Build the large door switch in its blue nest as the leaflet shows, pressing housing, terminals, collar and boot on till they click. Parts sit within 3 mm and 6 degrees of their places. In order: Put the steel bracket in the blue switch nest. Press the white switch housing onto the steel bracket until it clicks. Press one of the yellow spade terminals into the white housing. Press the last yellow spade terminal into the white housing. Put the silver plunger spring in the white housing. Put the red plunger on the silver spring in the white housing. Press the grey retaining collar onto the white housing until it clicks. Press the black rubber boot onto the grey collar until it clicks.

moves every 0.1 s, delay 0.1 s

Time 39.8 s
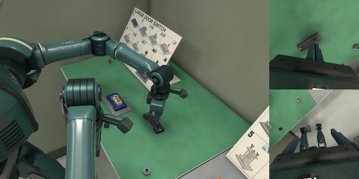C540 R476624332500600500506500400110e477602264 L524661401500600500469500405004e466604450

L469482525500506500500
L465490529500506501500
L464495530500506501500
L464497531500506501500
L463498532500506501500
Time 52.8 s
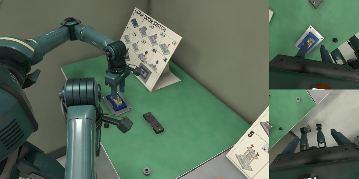C540 R476624332500600500506500400110e477602264 L487656421500600500448500415043e437606478

L518499451
L517499450
L517500451
L518500451
L518500452
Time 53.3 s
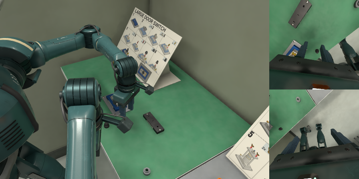C540 R476624332500600500506500400110e477602264 L497656394500600500448500415043e459607459

L518501451
L517502451
L517503451
L518506451
L518510453
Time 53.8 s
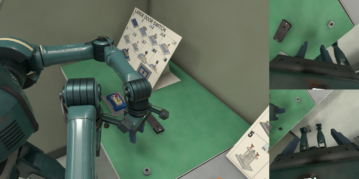C540 R476624332500600500506500400110e477602264 L505657369499600500448500415043e471607439

L516516456
L513521463
L509522477
L505520490
L502512498
